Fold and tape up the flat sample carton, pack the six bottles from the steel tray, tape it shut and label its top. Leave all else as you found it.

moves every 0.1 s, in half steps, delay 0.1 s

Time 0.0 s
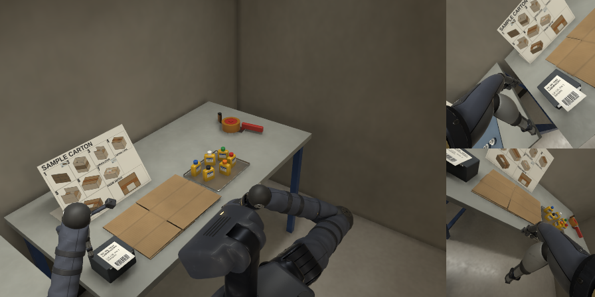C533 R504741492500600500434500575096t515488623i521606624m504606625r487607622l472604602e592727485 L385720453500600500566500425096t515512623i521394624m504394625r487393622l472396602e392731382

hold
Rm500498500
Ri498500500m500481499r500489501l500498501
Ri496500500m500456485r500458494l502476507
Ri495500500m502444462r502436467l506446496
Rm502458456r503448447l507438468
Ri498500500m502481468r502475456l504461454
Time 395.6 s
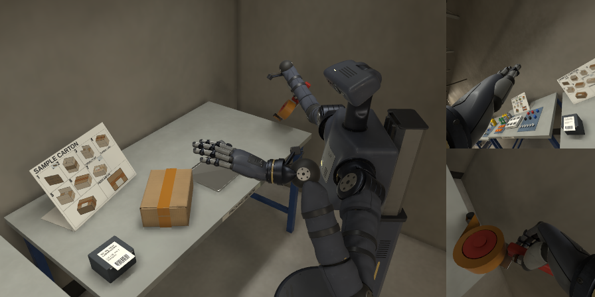C533 R592724728535592483520510597016t515528625i521560626m504559625r488556620l473554609e603711648 L495649445428567518565574483029t555396574i526357597m504347602r483355597l460377585e571694384

B528500501
B538500500
L492502500 B548500500
B556500501
B561500501
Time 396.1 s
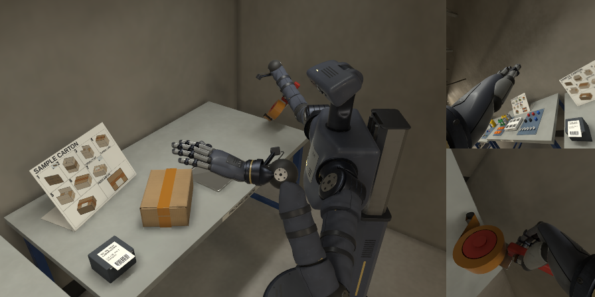C533 R574724729535592482520511597016t515528625i521560626m504559625r488556620l473555609e586710649 L479649445428567518565574483029t555396574i526357597m504347602r483355597l460377585e555695384

B565500501
B568500501
B568500501
B566500500
B563500500
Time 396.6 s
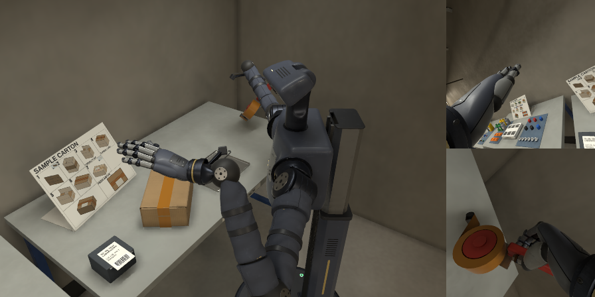C533 R539724730535592482520511597016t515528625i521560626m504559625r488556620l473555609e551710651 L444649446428567518565574483029t555396574i526357597m504347602r483355597l460377585e521695386

R503496497500500502500 B558500500
B550500501
R504496499 B541500500
B532500500
B521500500
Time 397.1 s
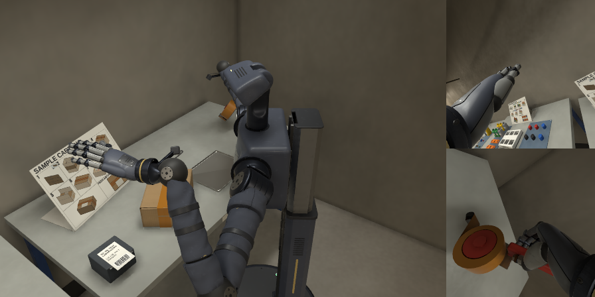C533 R509724731535592483520511597016t515528625i521560626m504559625r488556620l473555609e522710652 L414649447428567518565574484029t555396574i526357597m504347602r483355597l460377585e492695387

Rt503537484l501499500 B510500500
hold
hold
hold
hold
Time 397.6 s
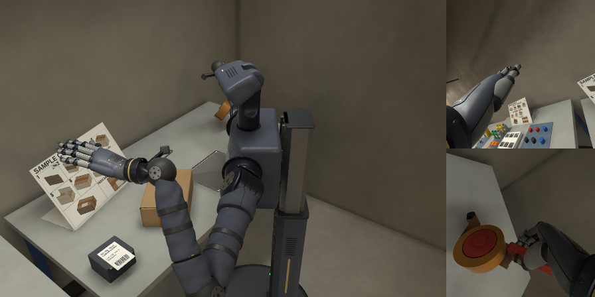C533 R504724731535592483520511597016t516528625i521560626m504559625r488556620l474554609e516710652 L409649447428567518565574484029t555396574i526357597m504347602r483355597l460377585e486695387

hold
hold
hold
hold
hold
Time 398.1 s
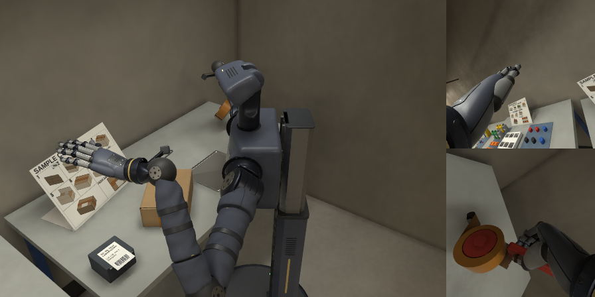C533 R504724731535592483520511597016t516528625i521560626m504559625r488556620l474554609e516710652 L409649447428567518565574483029t555396574i526357597m504347602r483355597l460377585e486695387

R511520495503508505500
R523544492506516509500m501495499r500496498l500499499
R531562490508512516500
R532564488512504522500
R533570483511502526500
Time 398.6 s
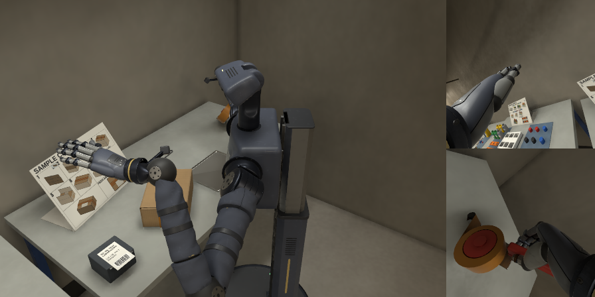C533 R508732730528595484526508596016t516528625i521560626m504559626r488556619l474554608e518718648 L409649447428567518565574483029t555396574i526357597m504347602r483355597l460377585e486695387

R533570483511500526500
R533568485511500528500
R533562485512500530500e519556446
R531556486512500532500
R530554486512500530500m500494497l499500500
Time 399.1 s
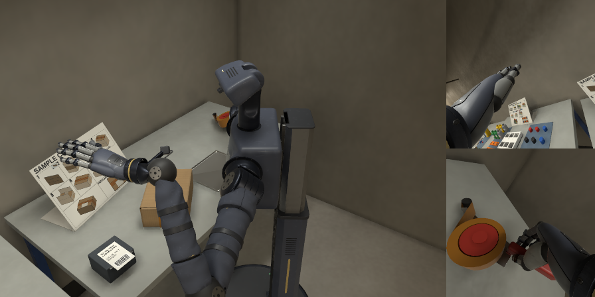C533 R516750727502600496525503597016t516528625i522560625m505559627r488556619l474554608e522735634 L409649447428567518565574483029t555396574i526357597m504347602r483355597l460377585e486695387

R522550488511500526500
R516544492510500522500
R513542493509500520500
R513540495507500519500
R507524496503500514500
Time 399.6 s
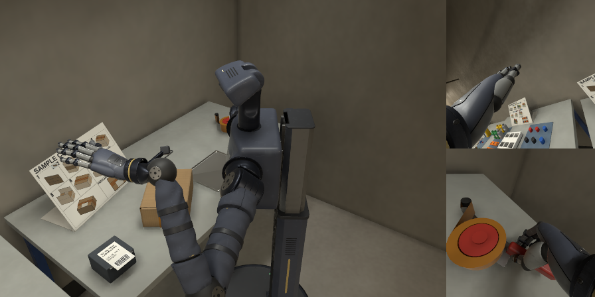C533 R520763724478597507525499597016t516528625i522560625m504559626r488556619l473554608e523745622 L409649447428567518565574484029t555396574i526357597m504347602r483355597l460377585e486695387

R503508497501500504500
hold
R500500500
Rt500528490i499484494m500495498r500497499
Rt500510497i500495498m500498499r500499500
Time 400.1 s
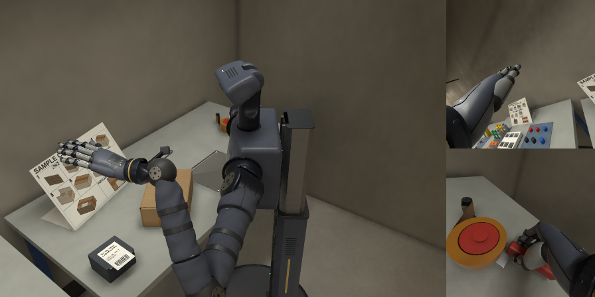C533 R521766724472596509525498597016t516528625i522560625m504559626r487556619l473554608e523746620 L409649447428567518565574484029t555396574i526357597m504347602r483355597l460377585e486695387

Rt500499500i500501500m500501500r500501500l500501500
Rt500498500i500502500m500502500r500502500l500502500
Rt500497500i500503500m500504500r500504500l500504500
Rt500497500i500504500m500505500r500505500l500505500
R500500500t499491499i499512500m500513499r500513501l499517501
Rt499486499i499519500m500517499r500519502l499523502
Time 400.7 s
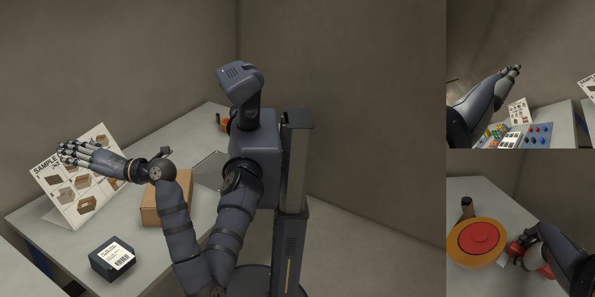C533 R521766724472596509525498597024t516525625i522564625m504563626r487560620l473558608e523746621 L409649447428567518565574484029t555396574i526357597m504347602r483355597l460377585e486695387

Rt499485499i499518500m500515499r500517502l500522502
Rt500491500i500511500m500512500r500514501l501514500
Rm500507500r500508500l501508499
hold
Rr500502500
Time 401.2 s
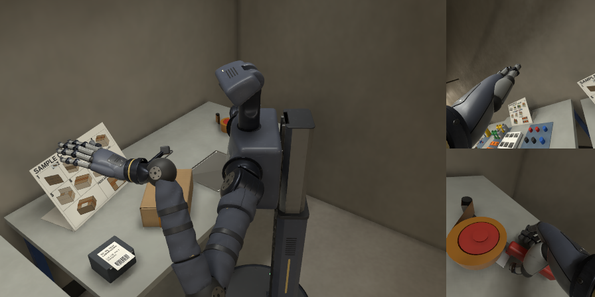C533 R521766724472596509525498597060t515509624i521584626m504583626r487583622l473584610e523746621 L409649447428567518565574484029t555396574i526357597m504347602r483355597l460377585e486695387

hold
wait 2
R500494500
R500460500
R498424499t500501500m500499500
R486416493500496502500
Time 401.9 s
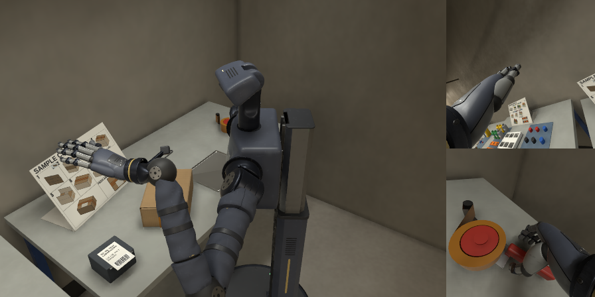C533 R521761724472596509525498597061t515509624i521584626m504585625r487585622l473587609e523746621 L409649447428567518565574484029t555396574i526357597m504347602r483355597l460377585e486695387

R469434485500490506500r500498500l500498500
R442460474497480513500t500506500i500498500m500499500
R421482464496472517500t500503500i500497500m500497500r500497500l500498500
R411492459495470520500t500506500m500498500l500498500
R407494458495470520500t500513498i500493499m500495499r500497500l500497500
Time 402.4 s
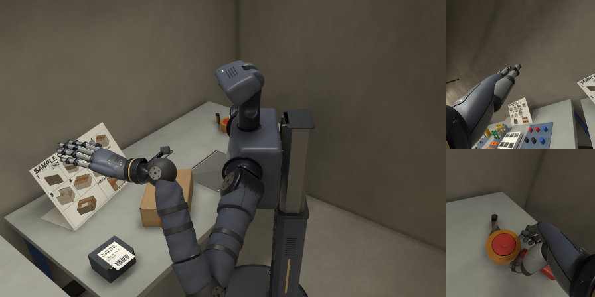C533 R507748717462593503510501600054t515513624i521582626m504582626r487582622l473584609e521744624 L409649447428567518565574484029t555396574i526357597m504347602r483355597l460377585e486695387

R406494456497470519500t500502500i500499500m500499500
R406496456495468522500t500508499i500495499m500496499r500497500l500497500
R408496455495470520500t500495501i500499500m500498500
R409496457494472518500
R406494456489478515500
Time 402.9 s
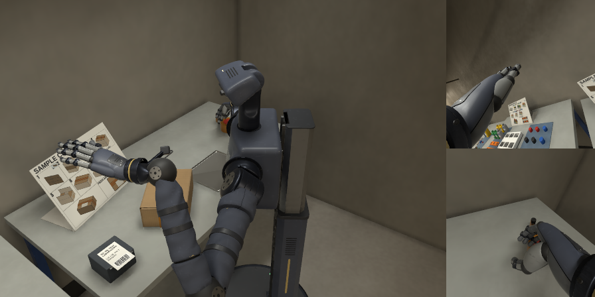C533 R481746705448584487482504598043t515520624i521577625m504578625r487579622l473580609e513747621 L409649447428567518565574484029t555396574i526357597m504347602r483355597l460377585e486695387

R406494454484484510500
R406492454484488508500
R408492453484488508500
R410494453484488508500
R410494453483488506500
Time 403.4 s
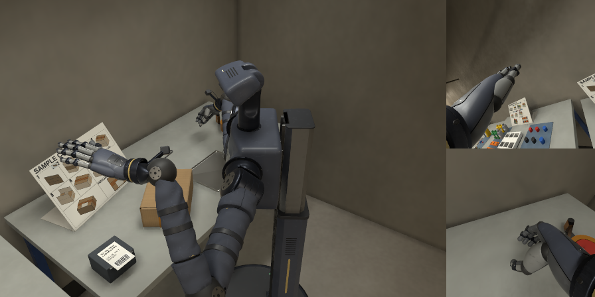C533 R456744692444576468467515593046t515516624i521577625m504578625r487578622l473580609e503747618 L409649447428567518565574484029t555396574i526357597m504347602r483355597l460377585e486695387

R412494454483486506500
R414494456484486508500
R409496451482482509500
R404496448482476509500
R404498446482472509500
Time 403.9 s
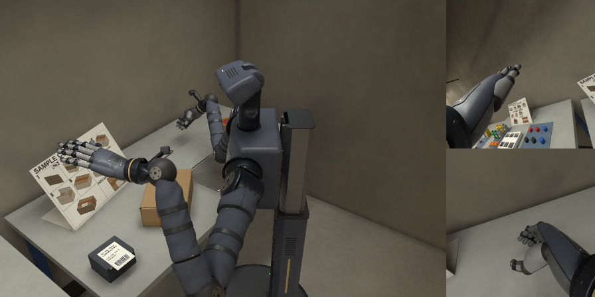C533 R432743678445566448453527584046t515516624i521577625m504578625r487578622l473580609e491745617 L409649447428567518565574484029t555396574i526357597m504347602r483355597l460377585e486695387

R406498445482470509500
R405498444480470509500
R407498441480472509500
R411500440479478507500
R415500441481484505500
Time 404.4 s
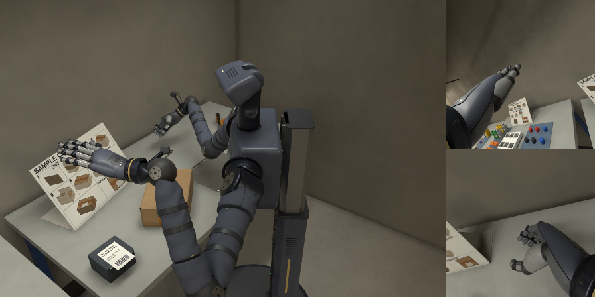C533 R407742662458550424430536562046t515516624i521577625m504578625r487578622l473580609e478739617 L409649447428567518565574484029t555396574i526357597m504347602r483355597l460377585e486695387

R417498441480488503500
R417498441480488501500
R416500439480488501500
R416500437480490501500e449466480
R416500437480490501500e450462482
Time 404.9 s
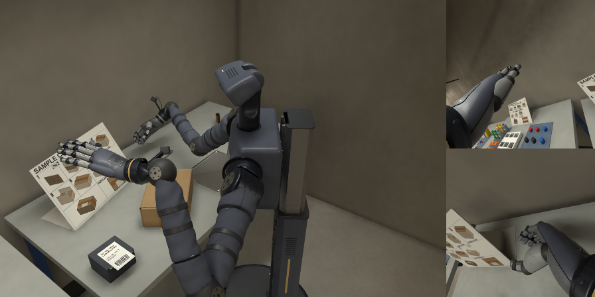C533 R385741645468533411423545545046t515516624i521577625m504578625r487578622l473580609e466733614 L409649447428567518565574484029t555396574i526357597m504347602r483355597l460377585e486695387

R421498440480490501500
R451500463488494501500
hold
R500500502
hold
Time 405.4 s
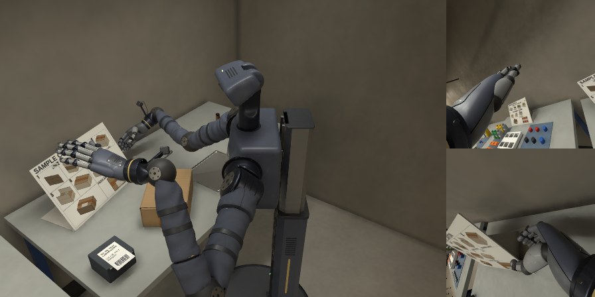C533 R372740635473523406420549535046t515516624i521577625m504578625r487578622l473580609e457725611 L409649447428567518565574484029t555396574i526357597m504347602r483355597l460377585e486695387

hold
hold
hold
R499500502
hold
R500500500
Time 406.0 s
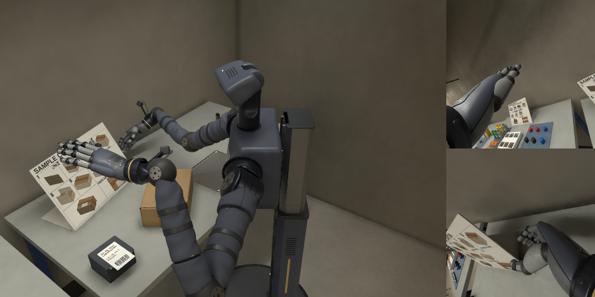C533 R372740635473523406420549535046t515516624i521577625m504578625r487578622l473580609e457725611 L409649447428567518565574484029t555396574i526357597m504347602r483355597l460377585e486695387

hold
hold
R494504483
R487508466
R485510456
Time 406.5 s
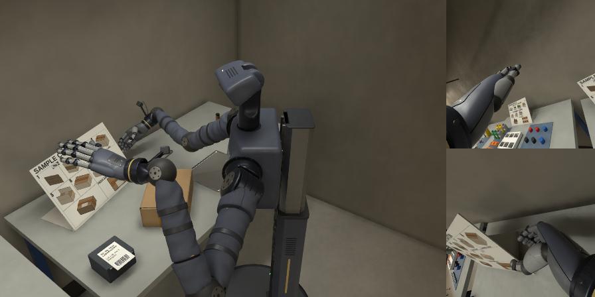C533 R371741634473523407420549535046t515516624i521577625m504578625r487578622l473580609e457725610 L409649447428567518565574484029t555396574i526357597m504347602r483355597l460377585e486695387

R487510456
R487512458
R486510460
R485510458
R486510460
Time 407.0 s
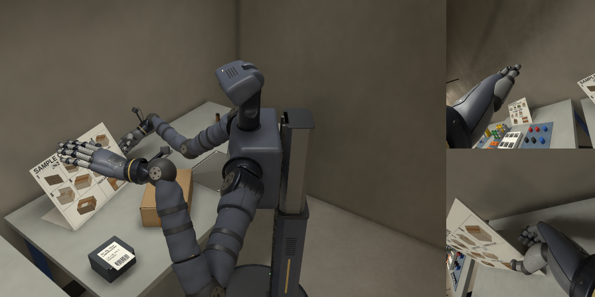C533 R367744622473523407420549535046t515516624i521577625m504578625r487578622l473580609e456729602 L409649447428567518565574484029t555396574i526357597m504347602r483355597l460377585e486695387

R492506475
hold
hold
Rt500504500i500497500m500496500r500495500l499497500
Rt500505500i500496500l499496500
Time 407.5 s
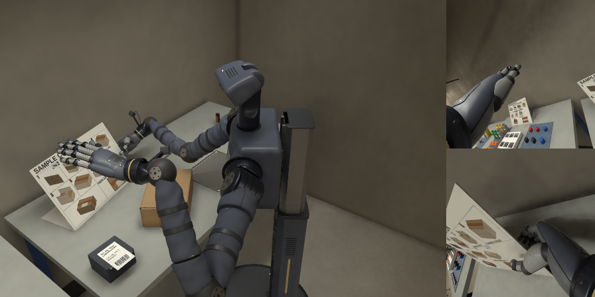C533 R365745617473523407420549535046t515516624i521577625m504578625r487578622l473580609e456731598 L409649447428567518565574484029t555396574i526357597m504347602r483355597l460377585e486695387

Ri500496500m500496500r500495500
Rt500504500i500496500m500496500r500494500l500496500
Rt500504500i500496500m500496500r500494500l500496500
Ri500496500m500496500r500494500l500495500
Rt499504500i500496500m500496500r500494500l500495500
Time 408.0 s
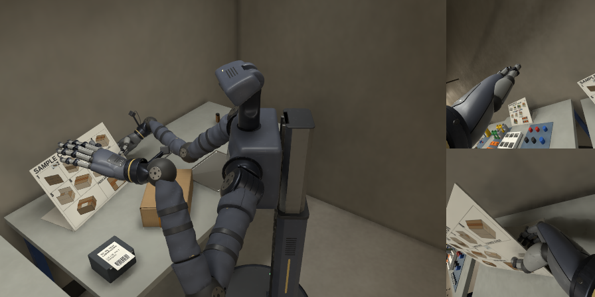C533 R365745617473523406420549535034t516522624i521572625m504571625r487570622l472574609e456731598 L409649447428567518565574484029t555396574i526357597m504347602r483355597l460377585e486695387

Rt499504500i500496500m500496500r500494500l500495500
Rt500504500i500496500m500496500r500494500l500495500
Rt500505500i500496500m500496500r500494500l500495500
Rt500505500i500496500m500496500r500494500l500494500
Rt500505500i500496500m500496500r500494500l500494500
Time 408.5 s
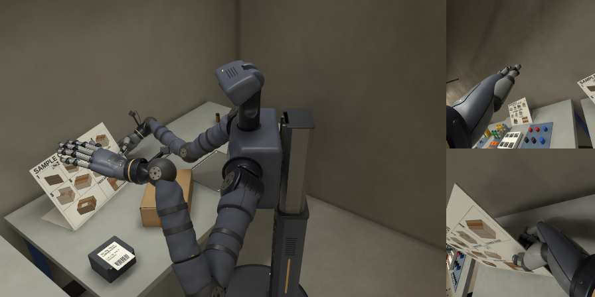C533 R365745617473523406420549535023t515528624i521566625m504565625r487561622l472567609e456731598 L409649447428567518565574484029t555396574i526357597m504347602r483355597l460377585e486695387

Rt500504500i500496500m500496500r500494500l500494500
Rt500505500i500496500m500496500r500494500l500494500
Rt500505500i500496500m500496500l500494500
Rt500500499i500496500m500496500l500494500
Rt500499499i500496500m500496500
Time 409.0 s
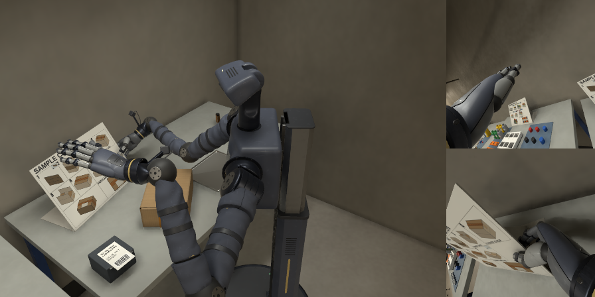C533 R365745617473523406420549535011t515534625i521559625m504559625r487552622l472557610e456731598 L409649447428567518565574484029t555396574i526357597m504347602r483355597l460377585e486695387

Ri500496500m500495500
Rt500499500i500496500m500495500
Ri500495500m500495500
Rt500501500i500498500m499500500
Rt500507499i500498499m500499499
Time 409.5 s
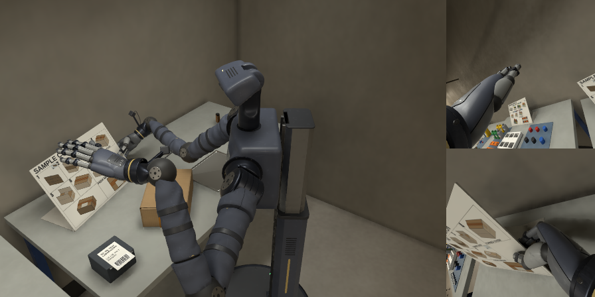C533 R365745617473523406420549535006t515532624i521554625m504552625r487551622l472553609e456731598 L409649447428567518565574484029t555396574i526357597m504347602r483355597l460377585e486695387

Rt500504500i500498500m500499500
Rt500501500i499500500m501500500r500498500l500498500
Rt500505498i499497499m500499500r500496500l500496500
Rt501512496i499494497m500498498
Rt501516494i500492496m500496498r501496498
